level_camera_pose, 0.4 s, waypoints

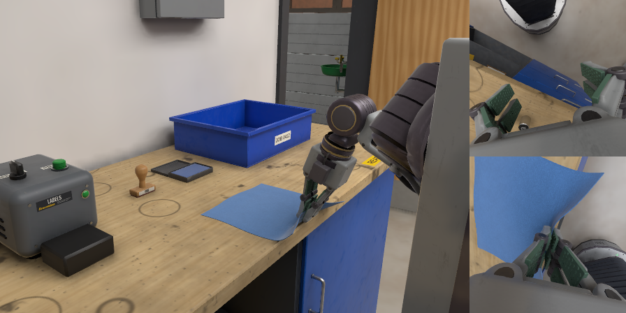R 161 385 803, -26 95 20, 75 32 -58, 2. L -211 279 132, 0 100 0, 13 0 -99, 112. Camera 413, 0 31 95, 100 0 0
R540596451474595520575532442002 L447570283500600500513500401112

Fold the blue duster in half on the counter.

R540596451477596517576528441000 L447570283500600500514500401112
